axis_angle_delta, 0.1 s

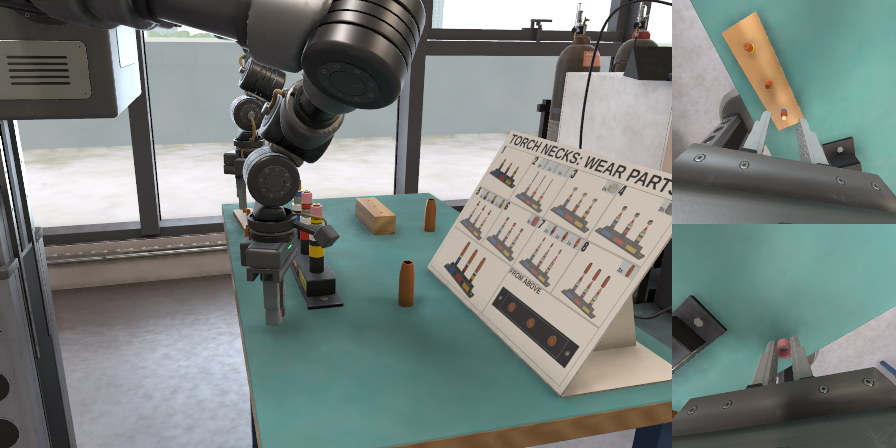R 330 -230 32, 1 0 -100, -39 -92 0, 18. L 343 260 60, 1 0 -100, 85 -53 1, 36. Base. Camera 240 -972 414, 23 92 -31, 97 -24 1

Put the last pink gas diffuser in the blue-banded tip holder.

right position: 0.7 2.8 3.5; rotation: 0.00 0.00 -1.00 2.0; gripper: 1.5
left position: 0.0 0.0 0.0
base: 0.0 0.0 0.0
